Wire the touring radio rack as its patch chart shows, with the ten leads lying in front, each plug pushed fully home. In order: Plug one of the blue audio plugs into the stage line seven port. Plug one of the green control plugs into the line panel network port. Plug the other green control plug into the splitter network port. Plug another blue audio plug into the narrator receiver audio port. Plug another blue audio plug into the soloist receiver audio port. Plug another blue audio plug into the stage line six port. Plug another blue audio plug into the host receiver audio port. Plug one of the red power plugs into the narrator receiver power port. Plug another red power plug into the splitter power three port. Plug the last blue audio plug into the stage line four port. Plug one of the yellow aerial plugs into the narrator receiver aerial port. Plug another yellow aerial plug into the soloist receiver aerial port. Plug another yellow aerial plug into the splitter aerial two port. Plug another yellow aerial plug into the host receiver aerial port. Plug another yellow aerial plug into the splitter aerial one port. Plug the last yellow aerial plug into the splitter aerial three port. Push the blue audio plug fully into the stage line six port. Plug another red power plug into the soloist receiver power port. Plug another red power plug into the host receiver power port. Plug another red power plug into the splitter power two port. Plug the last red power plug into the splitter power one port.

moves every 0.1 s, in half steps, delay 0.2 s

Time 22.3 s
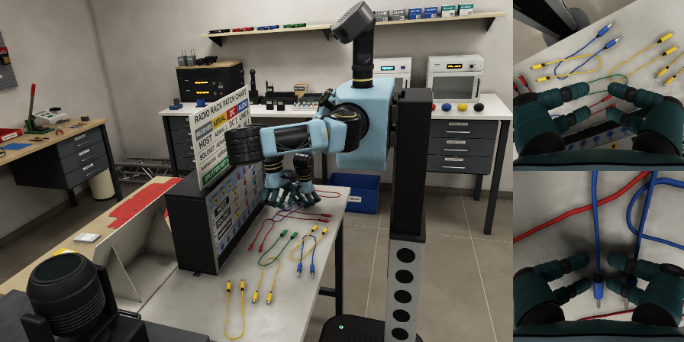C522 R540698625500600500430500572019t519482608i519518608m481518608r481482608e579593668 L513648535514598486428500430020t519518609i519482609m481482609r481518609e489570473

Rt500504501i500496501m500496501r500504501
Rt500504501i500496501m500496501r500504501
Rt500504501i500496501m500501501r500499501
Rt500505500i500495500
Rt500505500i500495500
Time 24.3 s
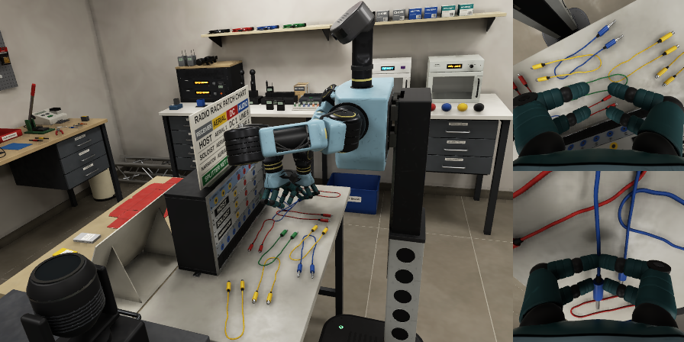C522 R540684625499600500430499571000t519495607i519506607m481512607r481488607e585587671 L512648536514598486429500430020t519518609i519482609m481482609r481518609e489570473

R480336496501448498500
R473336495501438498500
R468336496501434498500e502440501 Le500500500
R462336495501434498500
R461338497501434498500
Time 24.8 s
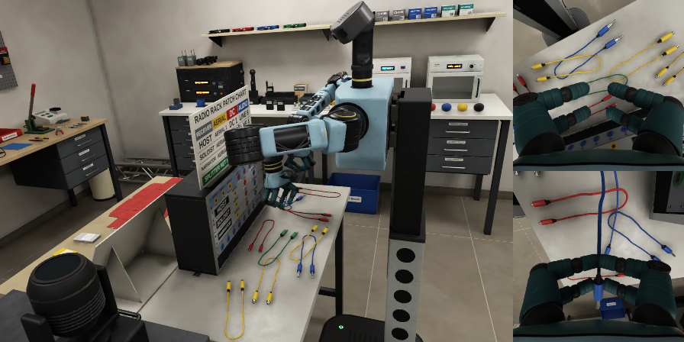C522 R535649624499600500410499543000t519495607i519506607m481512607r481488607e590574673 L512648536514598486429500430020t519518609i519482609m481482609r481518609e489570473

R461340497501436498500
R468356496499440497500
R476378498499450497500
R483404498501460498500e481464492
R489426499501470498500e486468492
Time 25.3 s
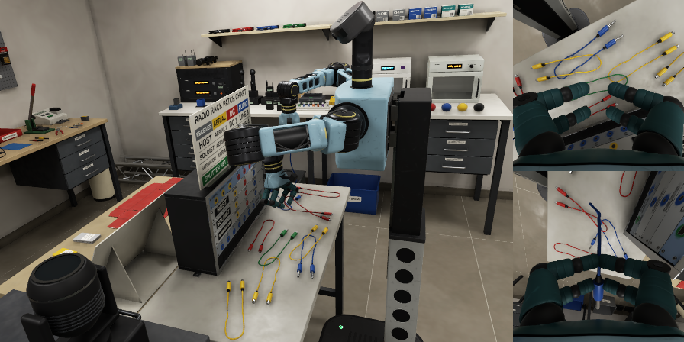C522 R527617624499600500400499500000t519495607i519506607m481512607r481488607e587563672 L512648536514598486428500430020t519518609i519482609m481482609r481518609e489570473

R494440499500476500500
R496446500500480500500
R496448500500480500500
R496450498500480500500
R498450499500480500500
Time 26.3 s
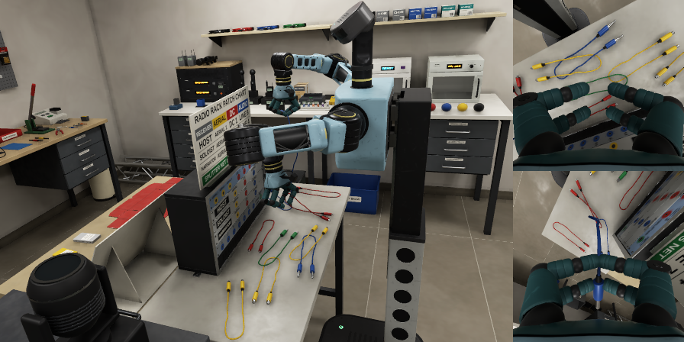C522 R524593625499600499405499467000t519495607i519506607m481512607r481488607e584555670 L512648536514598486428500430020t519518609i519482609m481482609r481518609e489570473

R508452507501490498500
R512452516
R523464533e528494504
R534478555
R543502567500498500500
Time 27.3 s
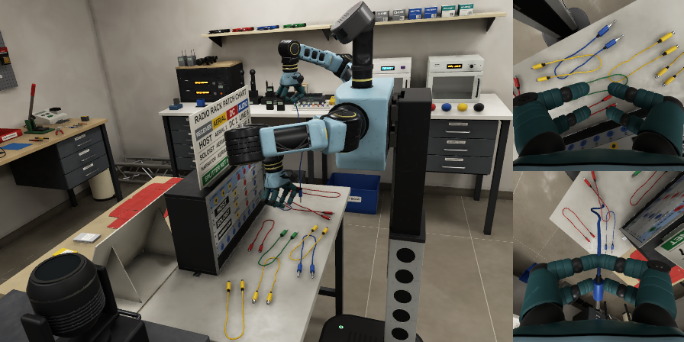C522 R534588641499600499410499457000t519495607i519506607m481512607r481488607e598559672 L513648536514598486429500430020t519518609i519482609m481482609r481518609e489570473

R517548518503492499500
R515546515502494501500
R514546512502492501500
R510546510500492500500
R510548507500492500500
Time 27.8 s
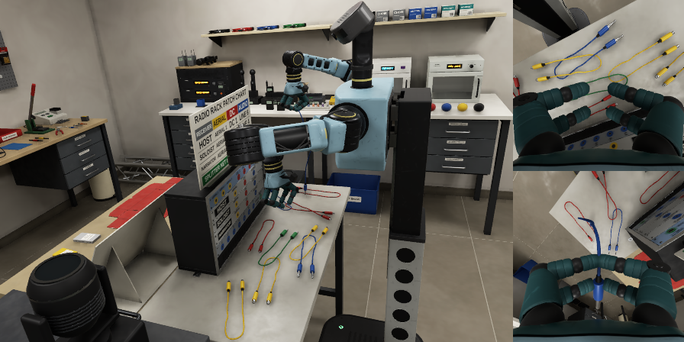C522 R537598645499600500412499452000t519495607i519506607m481512607r481488607e605565673 L512648536514598486429500430020t519518609i519482609m481482609r481518609e489570473

R509548505500492500500
R509550500502492501500
R508554498502490501500
R505572491502486501500
R502598483502480501500
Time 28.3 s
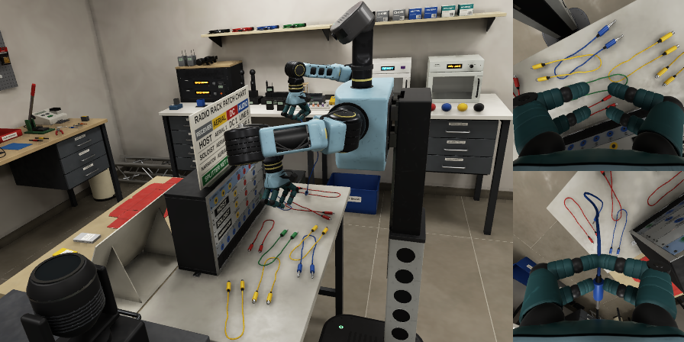C522 R538609647499600500415500447000t519495607i519506607m481512607r481488607e609569673 L512648536514598486429500430020t519518609i519482609m481482609r481518609e489570473

R497624469502474501500
R490640451501470503500e469516503
R484642432501466503500e441516509
R477640417501464503500e415518506
R470632404501464503500e386522500
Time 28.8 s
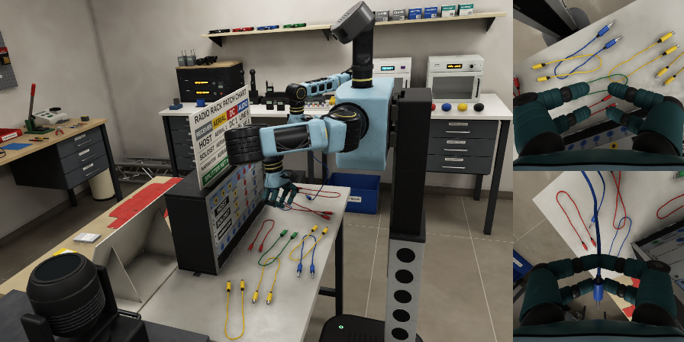C522 R537635640499600501427500432000t519495607i519505607m481512607r481488607e605572673 L512648536514598486428500430020t519518609i519482609m481482609r481518609e489570473

R463622393500464504500
R456612385500464504500
R451604377500466504500
R444596372500470504500
R437588368500472504500
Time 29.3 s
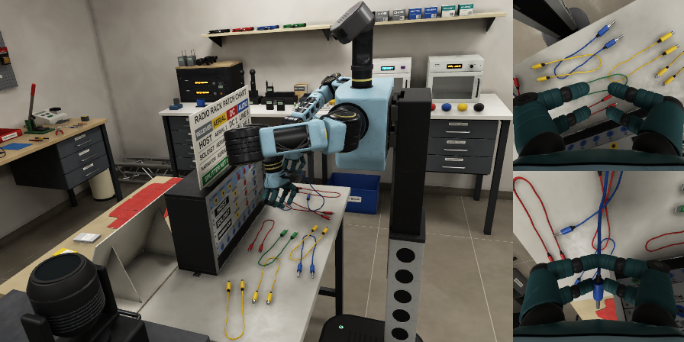C522 R528662618498600502447501415000t519495607i519505607m481512607r481488607e577579670 L512648536514598486428500430020t519518609i519482609m481482609r481518609e489570473

R432576374498476504500e374556409
R430566387498480504500e394548406
R433552409498486504500
R442538439
R456524464
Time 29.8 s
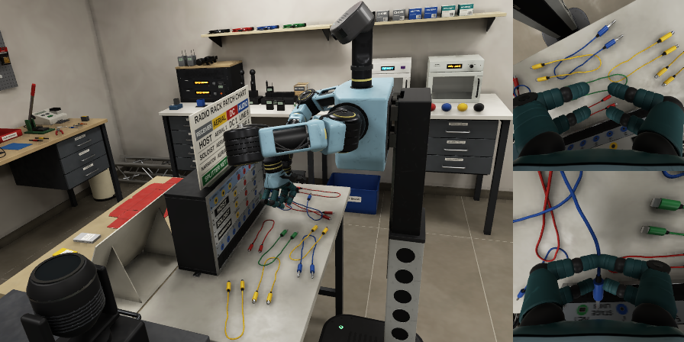C522 R514679593498600502462501407000t519495607i519505606m481512607r481488607e551591652 L512649535514598486428500430020t519518609i519482609m481482609r481518609e489570473

R470514484
R482506495
hold
R497500501
hold
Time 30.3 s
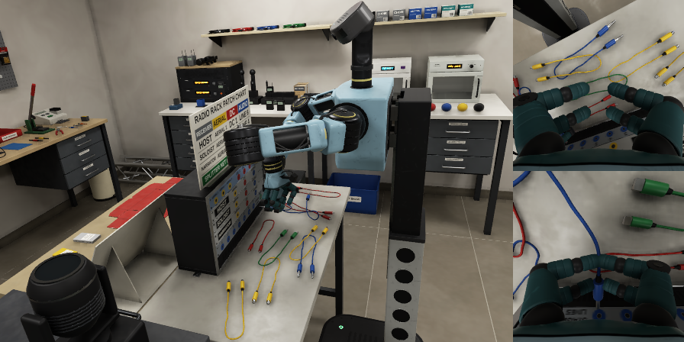C522 R507682589496600501463500407000t519495607i519505606m481512607r481488607e547594646 L512648535514598486428500430020t519518609i519482609m481482609r481518609e489570473

hold
hold
hold
R493494505502494501500
R485492510502488501500
R481492510
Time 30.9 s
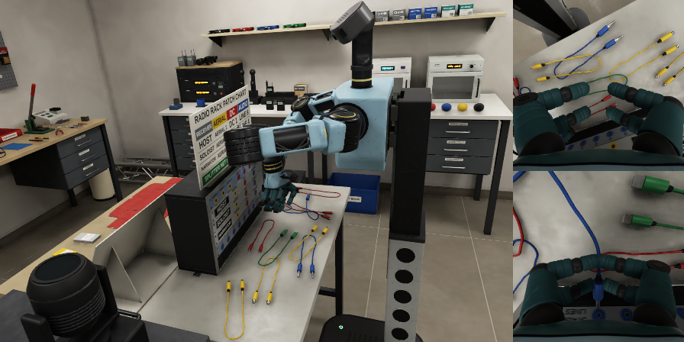C522 R507682589496600501463500407000t519495607i519505606m481512607r481488607e547594646 L512648535514598486429500430020t519518609i519482609m481482609r481518609e489570473

R482496508
R483500507
R485504506
R487502507
R490500506
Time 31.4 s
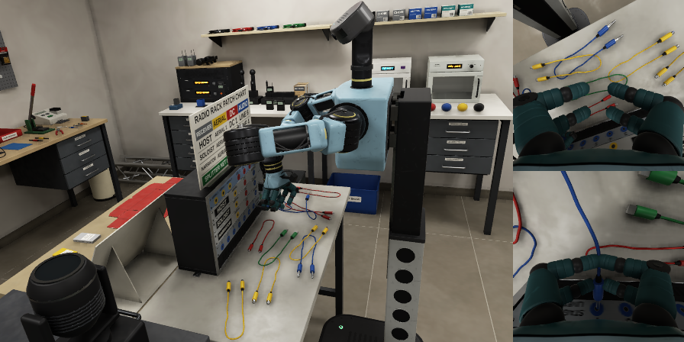C522 R503682591496600502468500405000t519495607i519505606m481512607r481488607e546593645 L512649535514598486429500430020t519518609i519482609m481482609r481518609e489570473

R487498507
R485498506
R482498508
R479498509
R474498511
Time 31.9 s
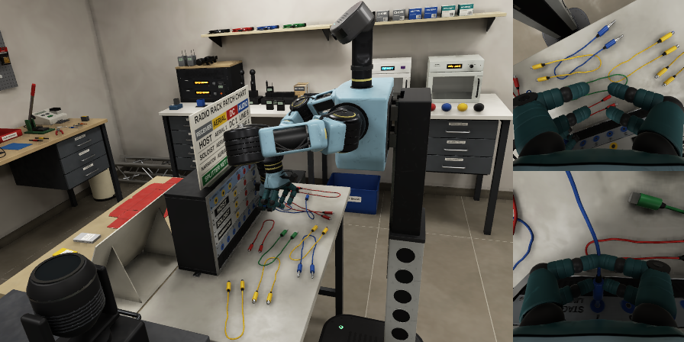C522 R500682592496600502468500405000t519495607i519505606m481512607r481488607e546593645 L512648535514598486428500430020t519518609i519482609m481482609r481518609e489570473

R475500509
R475498509
R474498511
R479500509
hold
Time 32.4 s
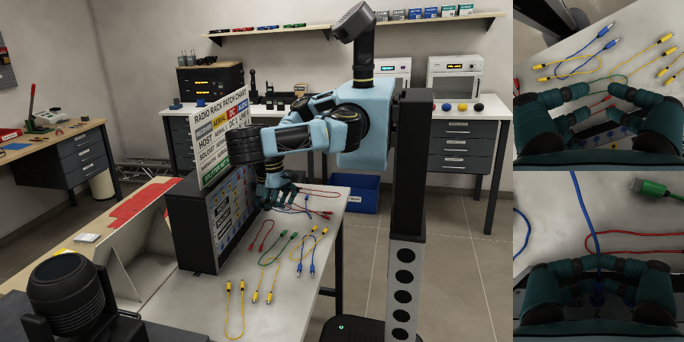C522 R496682594496600502468500405000t519495607i519505606m481512607r481488607e545594643 L513648535514598486428500430020t519518609i519482609m481482609r481518609e489570473

hold
hold
hold
R496498503500500500500
R503498499
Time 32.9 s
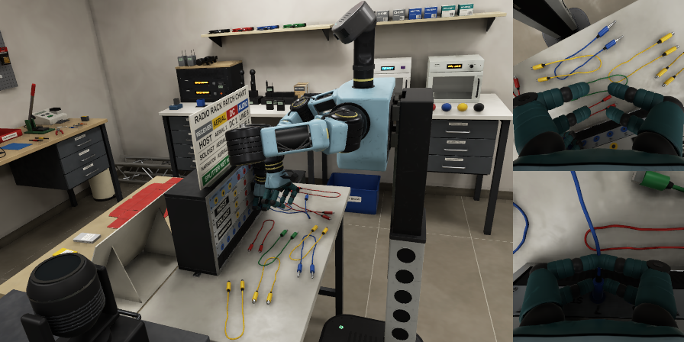C522 R495682594495600502468500405000t519495607i519505606m481512607r481488607e545594643 L513648535514598486428500430020t519518609i519482609m481482609r481518609e489570473

R505498498
R505498498500500500500r500518485
hold
hold
hold
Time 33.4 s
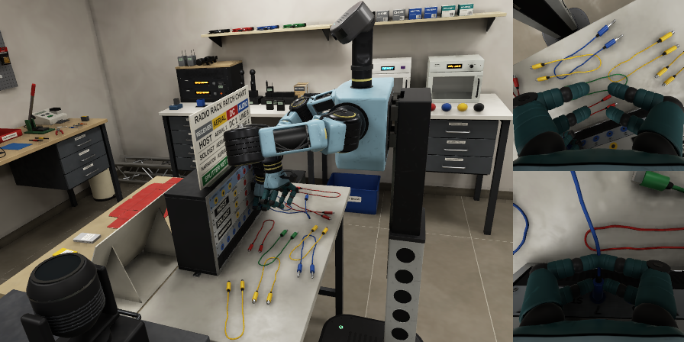C522 R495682594495600502468500405000t519495607i519505606m481512607r481488607e545594644 L512649536514598486429500430020t519518609i519482609m481482609r481518609e489570473

hold
Ri500484486
Rt500505495i500490491m500487490r500513490
Rt500495500i500502499m500497498r500503498
Rt500488502i500512502m500506501r500495502
Rt500487503i500514503m500507502r500494502
Rt500489502i500514503m500507501r500494502
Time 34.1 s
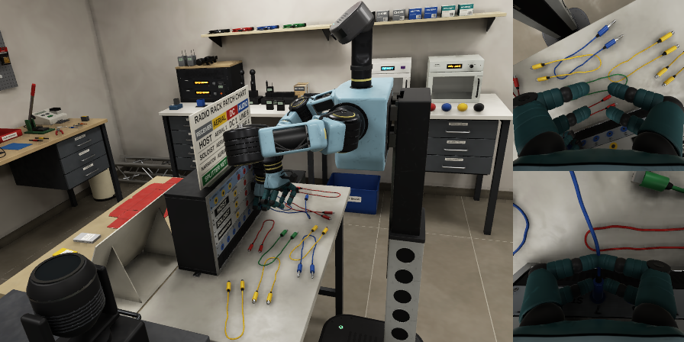C522 R495682594495600502468500405000t519492607i519507606m481513608r481487607e545593644 L512648535514598486428500430020t519518609i519482609m481482609r481518609e489570473

Rt500496501i500506501m500504501
Rm500501500r500498500
Ri500499500
R505490498r500501500
R511480497e499484506
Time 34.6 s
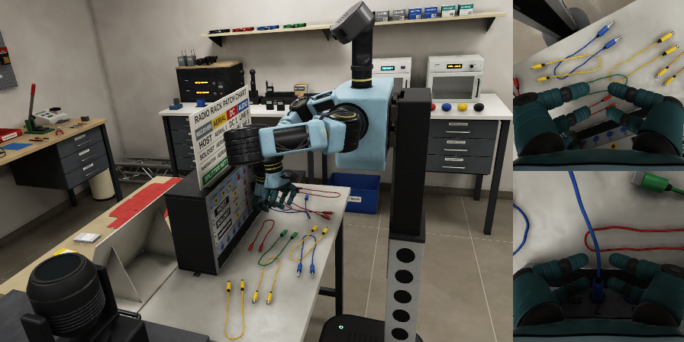C522 R496682594495600502468500405022t519481609i519520609m481519609r481481609e545594644 L512649535514598486429500430020t519518609i519482609m481482609r481518609e489570473

R519466494
R529458488499500497500 L501496498
R551456473498500495500 L494488490
R569460458498508492500 L483474477500498500500
R577472442497538494500 L464452458500488500500
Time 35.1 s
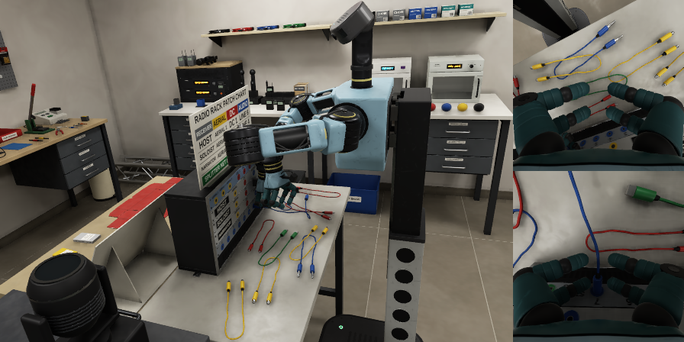C522 R500675592496600501468500405021t519481609i519519609m481519609r481482609e546590646 L512648535514598486428500430020t519518609i519482609m481482609r481518609e490570472

R573484433497574494500 L448430440500474500500
R556498435497604496500e492528477 L435412426500456500500
R539506441499618497500e492534473 L429404421498444499500
R527512451498626499500e495538472 L430408423497446501500
R521512457498628499500e499542472 L438418434497456501500
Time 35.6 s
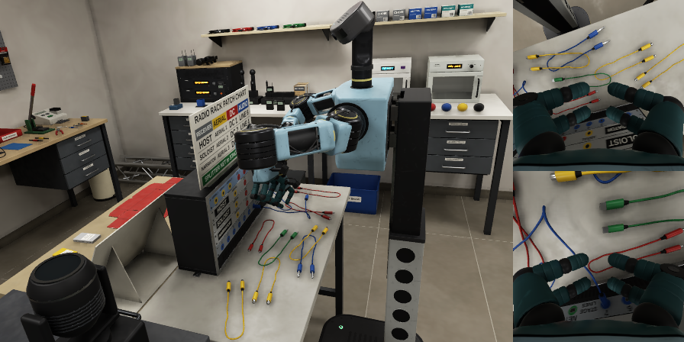C522 R513672579500600501425500434021t519481609i519519609m481519609r481482609e545593644 L501633523517598490445501416020t519518609i519482609m481482609r481518609e500566453

R518514462499628502500e503542474 L453436449497472501500
R519514465499626502500e506544476 L467452464
R520514468499618502500e508542477 L480470478
R523514469500604500500 L487482486
R525512470500574500500 L495490493
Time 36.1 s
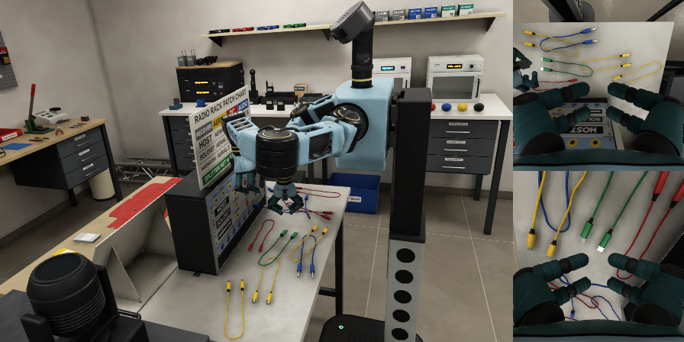C522 R517675570500600501402500521021t519481609i519519609m481519609r481482609e546602639 L490620512519598494463501407020t519518609i519482609m481482609r481518609e509566445

R529512472500546500500
R526508478 L501496498
R519506485499508502500
R513502493
R506502497
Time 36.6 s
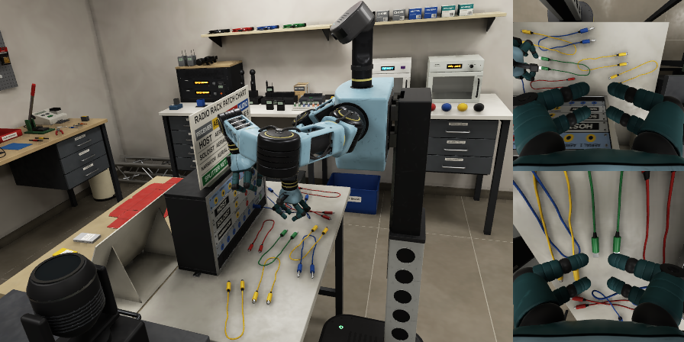C522 R522677564500600500416500554021t519481609i519519609m481519609r481482609e547607635 L489619511519598493463500407020t519518609i519482609m481482609r481518609e509566444

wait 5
R504498502
hold
R503500504
hold
hold
hold
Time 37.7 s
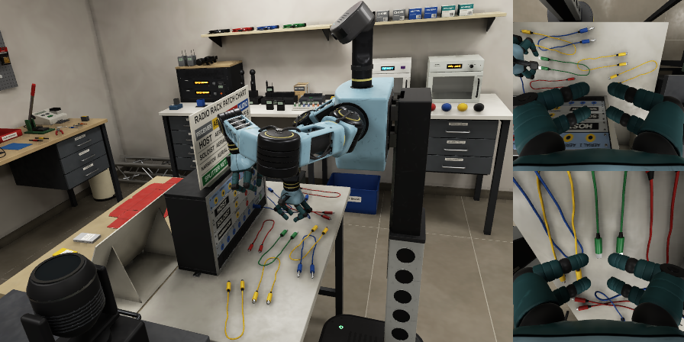C522 R523678564500600500416500554021t519481609i519519609m481519609r481482609e547608635 L489619511518598493463500407020t519518609i519482609m481482609r481518609e509566444

R498518492500498500500
R492538482
R485566469500496500500
R481582464499496502500
R484580471499496502500e496528448
R490566481
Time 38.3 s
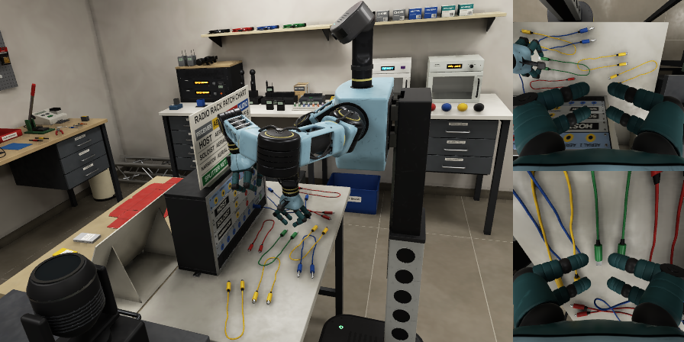C522 R521685561501600501415500553021t519481609i519519609m481519609r481482609e547612628 L489619511518598493463500407020t519518609i519482609m481482609r481518609e509566444

R498544492499498502500
R501526498
R502516501
R502510501
R502508501
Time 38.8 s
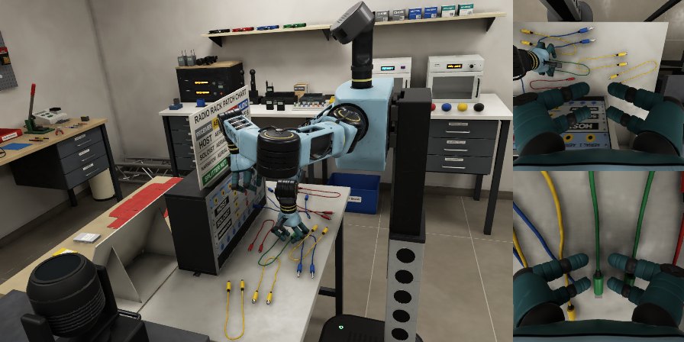C522 R519697558501600501414500552021t519481609i519519609m481519609r481482609e547615623 L489619511518598493463500407020t519518609i519482609m481482609r481518609e509566444

R502506501
Rr500499500
hold
hold
Rt500505500i500495500m500495500r500504500
hold
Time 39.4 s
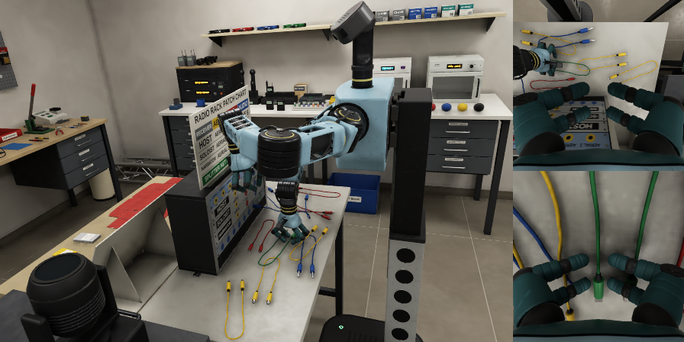C522 R519698557500600500414500551021t519482609i519518609m481519609r481482609e547615623 L489619511518598493463500407020t519518609i519482609m481482609r481518609e509566444

Rr500504501
Rt500504501i500496501m500496501r500504501
Rt500504501i500496501m500501501r500499501
Rt500504501i500496501
Rt500505500i500496500
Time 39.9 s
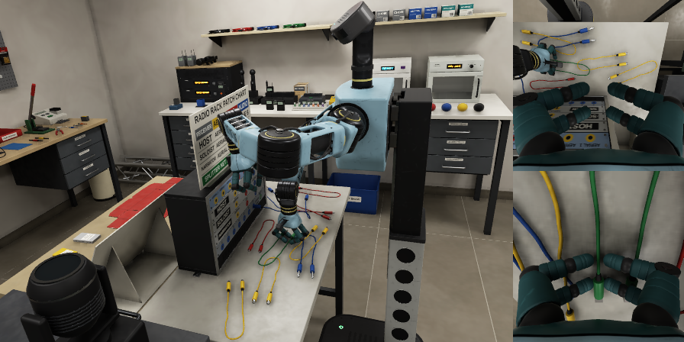C522 R519698557500600500414500551007t519489609i519512609m481514609r481486609e547616623 L489619511518598493463500407020t519518609i519482609m481482609r481518609e509566444

Rt500504501i500496501
Rt500504501i500496501
Rt500505501i500496501
Rt500502499i500497498m500497499r500503499
Rt500507494i500488491m500488492r500512492
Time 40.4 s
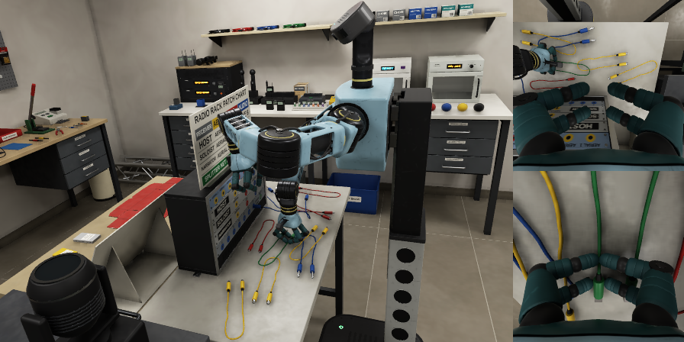C522 R519698557500600500414500551000t519494610i519509609m481515609r481485609e547615623 L489619511518598493463500407020t519518609i519482609m481482609r481518609e509566444

Rt500511489i500482483m500481485r500519485
Rt500512488i500480481m500481483r500519483
R504496502t500512490i500482484m500482485r500518485
R504484502
R496466507
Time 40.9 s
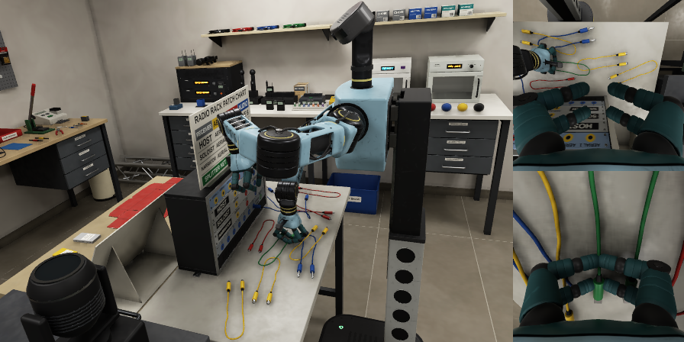C522 R519698557500600500414500552000t519496607i519506607m481512607r481488607e547616623 L489619511519598493463500407020t519518609i519482609m481482609r481518609e509566444

R487448516500498500500
R477424526500486500500
R470394534500468500500e475440541
R477370531501446498500e471424541
R496356520503430499500e469418536
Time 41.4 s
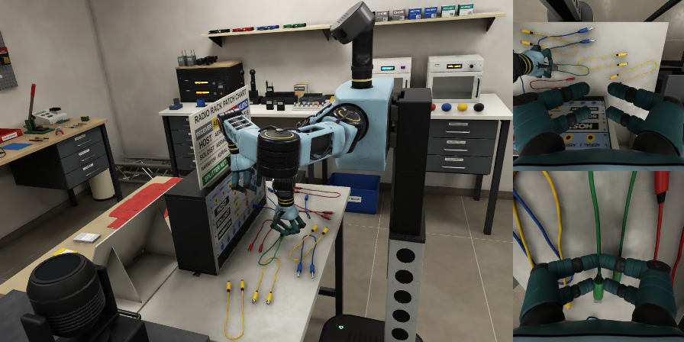C522 R515686561500600500411500545000t519496607i519506607m481512607r481488607e545610629 L489619511519598493463500407020t519518609i519482609m481482609r481518609e509566444

R521362511504422497500e477424531
R544380510504422497500e486434531
R557408520504428497500
R561442535503436499500
R551476557503438499500
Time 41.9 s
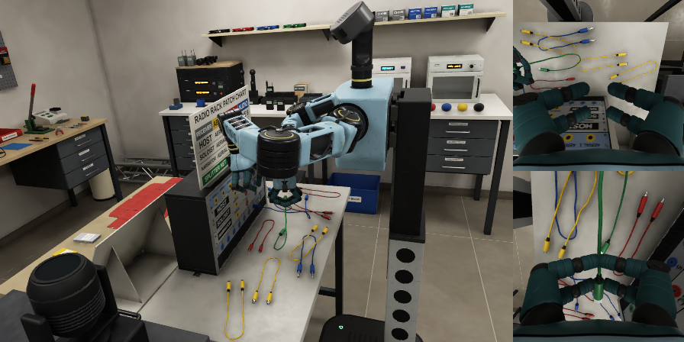C522 R519659565499600501400499494000t519496607i519506607m481512607r481488607e541594637 L489619511519598493463500407020t519518609i519482609m481482609r481518609e509566444

R538508580503434499500
R522536601504422497500
R506558619503410499500
R488574628504406500500e565482569
R469582629504408502500e558482557
